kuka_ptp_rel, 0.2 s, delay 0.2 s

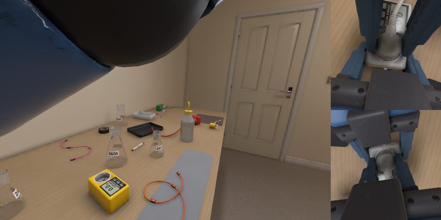R joints -28 41 37 18 -74 -79, 562 119 65, -7 30 -95, 97 22 -1, 33. L joints 9 19 55 47 -77 -100, 559 131 23, 16 -70 -70, -98 -21 -1, 64. Torso joints 766. Base. Camera 253 -29 324, 41 -89 -22, -90 -43 4

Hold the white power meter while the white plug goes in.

R: PTP_REL {A1 0.21, A2 -0.19, A3 1.17, A4 0.44, A5 -1.20, A6 0.27}
R: GRIP(0.0)
L: GRIP(53.9)
